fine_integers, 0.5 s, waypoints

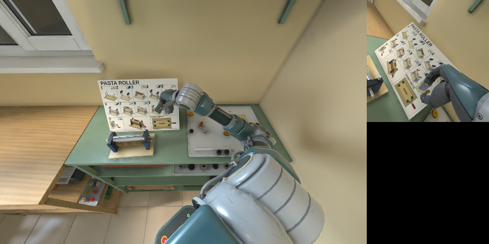R 500 -263 201, 26 0 -97, 96 -9 26, 29, tips 15 25 124, 24 69 125, 7 69 125, -10 41 65, -22 39 60. Base. Head -39 50. Camera 112 -53 618, 50 -40 -77, -63 -78 0
49997,-26280,20132,21820,19884,2924,2863,1529,2507,12438,2368,6852,12491,679,6887,12537,-1005,4068,6541,-2162,3900,5952,0,0,0,-6801,8744

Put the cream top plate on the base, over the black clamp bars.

47519,-37134,19085,26947,13037,4280,2820,1450,2568,12437,2366,6858,12489,677,6893,12533,-1006,4066,6515,-2129,3926,5892,25,28,-6,-6793,8742
